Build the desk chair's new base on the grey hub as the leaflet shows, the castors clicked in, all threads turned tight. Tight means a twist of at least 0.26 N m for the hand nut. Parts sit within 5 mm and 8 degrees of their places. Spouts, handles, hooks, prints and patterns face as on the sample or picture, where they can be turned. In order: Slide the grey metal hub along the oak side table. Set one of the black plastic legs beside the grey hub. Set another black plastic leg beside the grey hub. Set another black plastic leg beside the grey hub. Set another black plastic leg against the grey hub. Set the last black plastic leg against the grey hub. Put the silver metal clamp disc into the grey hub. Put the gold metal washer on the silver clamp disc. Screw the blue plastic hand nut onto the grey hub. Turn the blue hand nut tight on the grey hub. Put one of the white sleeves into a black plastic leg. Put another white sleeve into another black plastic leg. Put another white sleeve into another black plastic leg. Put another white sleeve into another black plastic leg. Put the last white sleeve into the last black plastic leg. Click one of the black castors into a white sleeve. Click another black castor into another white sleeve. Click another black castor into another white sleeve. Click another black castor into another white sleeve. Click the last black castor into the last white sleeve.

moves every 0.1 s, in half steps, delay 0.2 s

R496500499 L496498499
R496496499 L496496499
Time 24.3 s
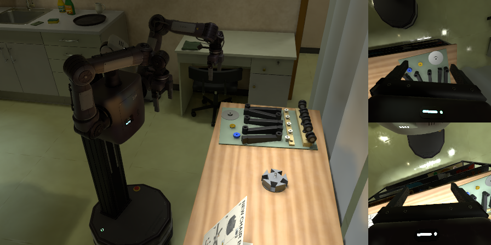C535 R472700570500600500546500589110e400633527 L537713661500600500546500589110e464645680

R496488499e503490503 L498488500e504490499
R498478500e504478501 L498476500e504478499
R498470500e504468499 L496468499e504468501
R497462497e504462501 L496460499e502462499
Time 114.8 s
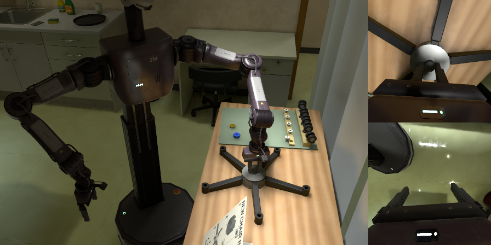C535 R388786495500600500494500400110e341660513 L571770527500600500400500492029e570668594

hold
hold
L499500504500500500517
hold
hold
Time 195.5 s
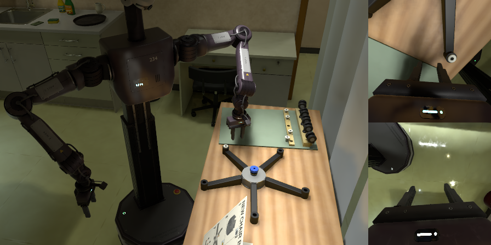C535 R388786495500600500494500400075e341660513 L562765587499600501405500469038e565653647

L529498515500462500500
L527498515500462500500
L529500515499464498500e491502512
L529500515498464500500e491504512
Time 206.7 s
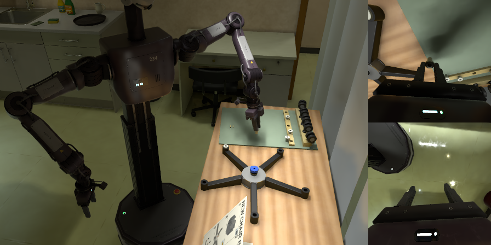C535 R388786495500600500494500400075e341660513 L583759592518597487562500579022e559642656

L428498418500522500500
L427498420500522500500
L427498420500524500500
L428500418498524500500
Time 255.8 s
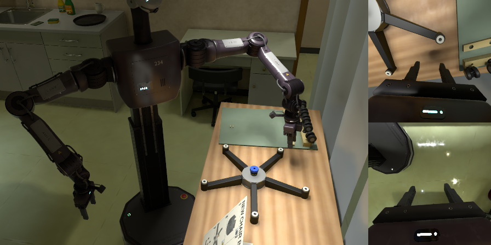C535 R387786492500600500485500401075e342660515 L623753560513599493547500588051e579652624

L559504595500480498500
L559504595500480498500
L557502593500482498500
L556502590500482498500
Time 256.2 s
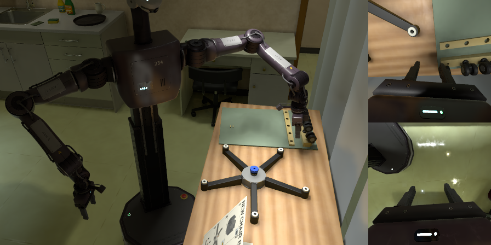C535 R387786492500600500485500401075e342660515 L637754581514599495533500594051e577651629

L553504585500482498500
L544502573500484500500
L535500558500488500500
L521500538500492498500
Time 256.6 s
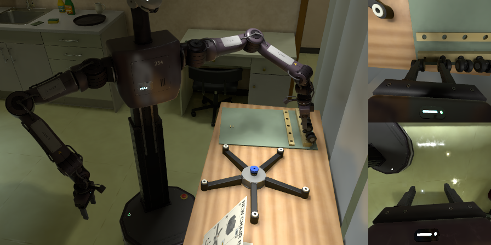C535 R387786492500600500485500401075e342660515 L649756600515599497520500598051e578652628

L511498523
L503498511500498500500
hold
hold
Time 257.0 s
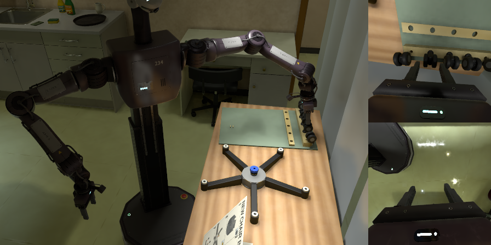C535 R388786492500600500485500401075e342660515 L654756607516599497515500599051e578652626

hold
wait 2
L496496501
L494496499
hold
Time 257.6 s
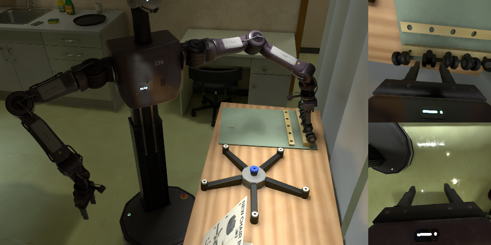C535 R387786492500600500485500401075e342660515 L654756607515599497515500599051e578652626

hold
hold
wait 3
L500510500
L502526499
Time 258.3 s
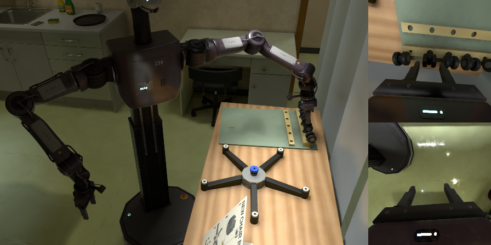C535 R387786492500600500485500401075e342660515 L654756607515599497515500599051e578652626

L505542497
L506550500
L506542501
L502528500
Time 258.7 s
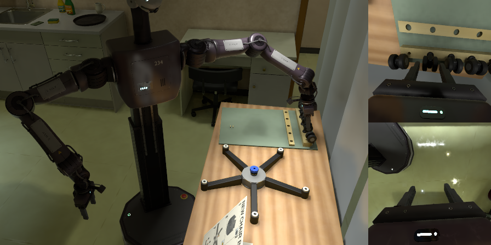C535 R387786492500600500485500401075e342660515 L655765606515599498515500599051e580656620

L498512501
hold
hold
L498498500500500500460
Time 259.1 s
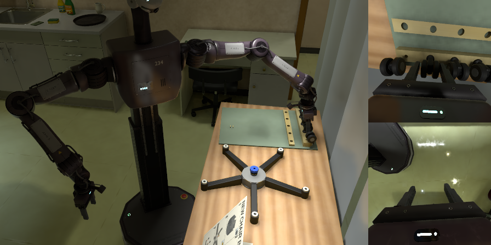C535 R387786492500600500485500401075e342660515 L656769607515599498515500599051e581658617

L500498500500500500460
L498498501500500500460
L498498501
L498496501500502498460
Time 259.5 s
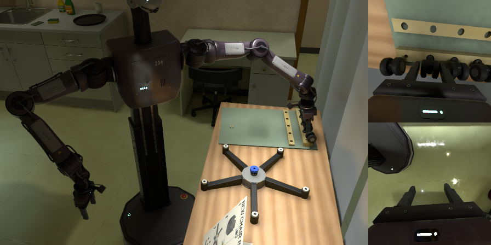C535 R388786492500600500485500401075e342660515 L656769607515599498515500599044e581658617

L498496501500502498490
L498498501500500500490
L498498500500498500490
hold
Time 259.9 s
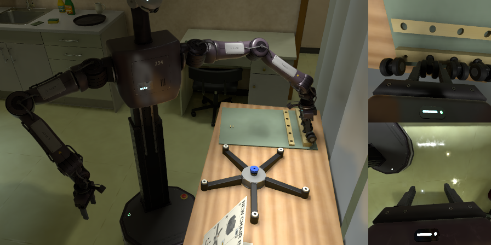C535 R387786492500600500485500401075e342660515 L656769607516599498515500599041e581658617

L498498501500500500500
hold
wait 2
L498482501
L498466500
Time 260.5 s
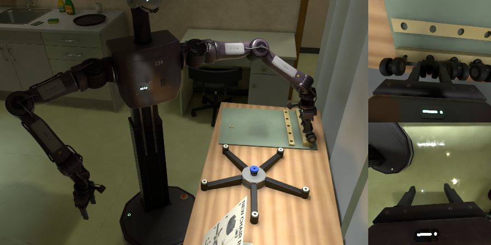C535 R387786492500600500485500401075e342660515 L656769607515599498515500599041e581658617

L493448494500504500500
L486436482500510498500
L470436455498518500500
L455444433500524500500
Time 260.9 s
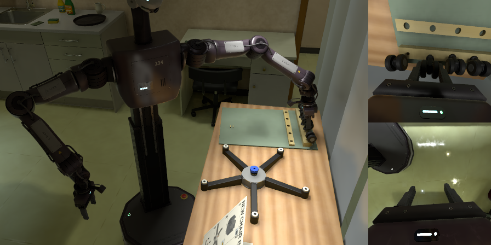C535 R388786492500600500485500401075e342660515 L655761605516599498517500599041e579654623

L446460419500526500500
L442476411500526500500
L440490409500528500500
L440496409500528500500
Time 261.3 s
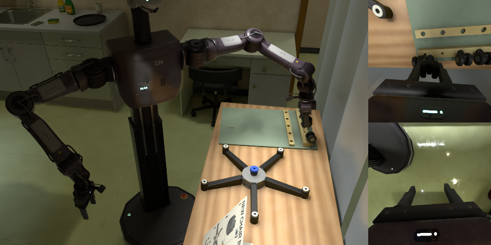C535 R387786492500600500485500401075e342660515 L645751590515599495535500594041e577651629

L440498411500526502500
L440498411500526502500
L440496409498528500500
L440498411500528500500
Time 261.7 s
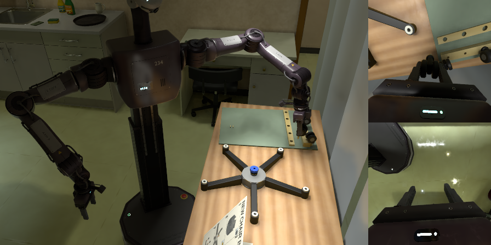C535 R387786492500600500485500401075e342660515 L633750570513599492553499585041e578651626

L440498409500526500500
L440498409500526500500
L440498411500528500500
L438498410498528501500e514508444
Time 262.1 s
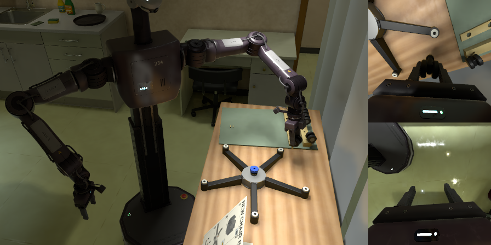C535 R387786492500600500485500401075e342660515 L620750550512599489570499572041e581654618

L440498411498526500500e514502437
L442496411500526500500e509506430
L442496411500528500500
L439500413500528500500
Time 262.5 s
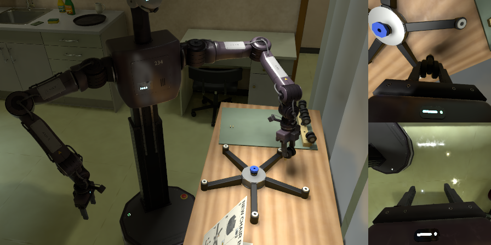C535 R387786492500600500485500401075e342660515 L607750530509599487583500556041e583655605

L440498411498526500500
L440498411500526500500
L440498411500528500500
L440496411498528500500
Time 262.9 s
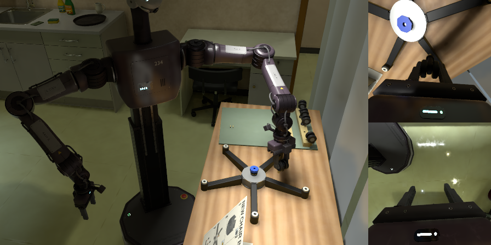C535 R387786492500600500485500401075e342660515 L593750510506599485593500538041e583658588

L442498411498526500500e477504412
L442502411500526500500e468500405
L442506411500528500500
L443510416500528500500
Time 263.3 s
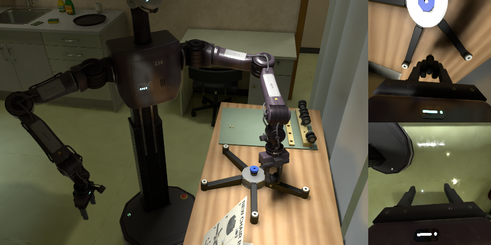C535 R387786492500600500485500401075e342660515 L580750490503599484598500517041e578659569

L444516418498526500500
L447520423498524500500
L456520437500520500500
L466516452498516500500
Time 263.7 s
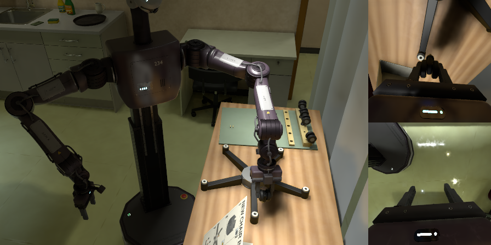C535 R387786492500600500485500401075e342660515 L568753471499599484600500497041e566662551

L479510468498512500500
L488506483
L495502495500502500500
hold
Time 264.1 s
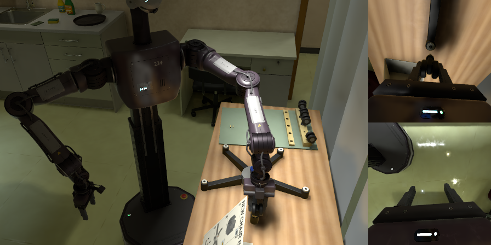C535 R387786492500600500485500401075e342660515 L561757461498599484599500486041e557664542

hold
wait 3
L504498507
hold
hold
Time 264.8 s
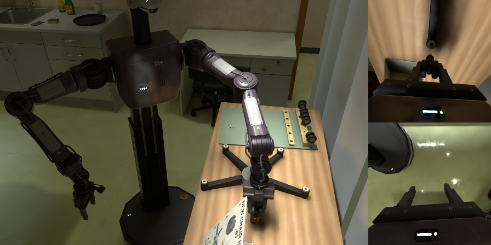C535 R387786492500600500485500401075e342660515 L560757460498599484599500485041e557664542

hold
hold
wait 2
L502500517
L503500528
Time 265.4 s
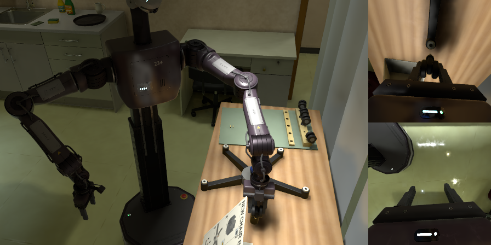C535 R387786492500600500485500401075e342660515 L561757461498599484599500485041e557664542

L504498532
L502498532
L502502523
L501506513
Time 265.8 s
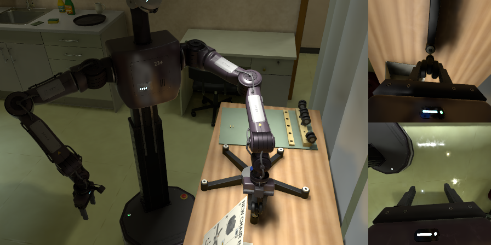C535 R387786492500600500485500401075e342660515 L562758466498599484599500485041e563663548

L500510506
L501514504
L501520504
L501522504500500500500
